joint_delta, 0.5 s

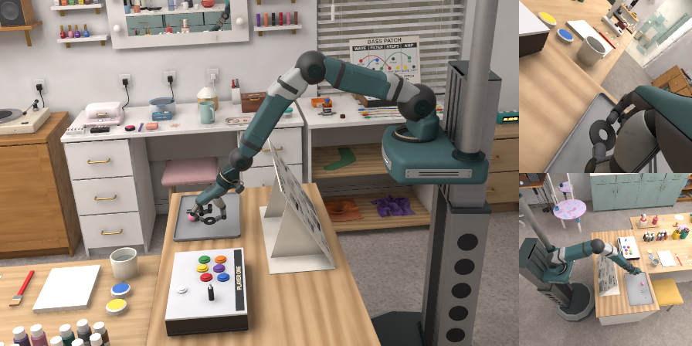R joints -8 62 85 -4 0, 708 108 50, 0 0 -100, 99 14 0, 21, tips 17 22 107, 17 72 107, 7 44 64. Torso joints 726. Base. Camera 365 1611 899, 11 -91 -41, -99 -9 -5

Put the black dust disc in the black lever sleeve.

R404478498525526485t500503499i500497499m500500500
